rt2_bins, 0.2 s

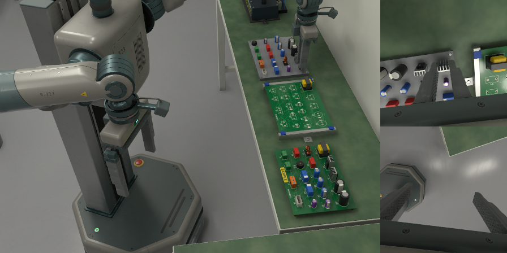R 386 -462 267, 0 0 -100, 0 -100 0, 128. L 612 346 48, 0 -1 -100, 44 -90 1, 23. Base. Camera 805 -1031 1039, -32 65 -69, 93 37 -7

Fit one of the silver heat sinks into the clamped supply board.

0 128 128 128 128 128 128 0 135 111 148 128 128 128 255 128 128 128
